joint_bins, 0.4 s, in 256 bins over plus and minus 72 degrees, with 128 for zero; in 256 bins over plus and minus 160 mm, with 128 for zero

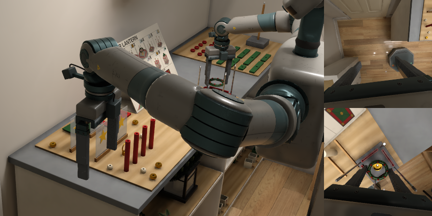R joints 80 86 -98 85 -90 73 -130, 457 -705 108, 0 -1 -100, -77 -64 0, 81. L joints -7 113 18 118 114 -88 32, 427 475 391, 0 0 -100, 0 -100 0, 128. Torso joints 786. Base. Camera -44 1377 1068, 30 -83 -47, -92 -38 8

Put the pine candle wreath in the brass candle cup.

127 126 125 126 129 124 128 149 128 128 128 128 128 128 128 255 128 128 128 128
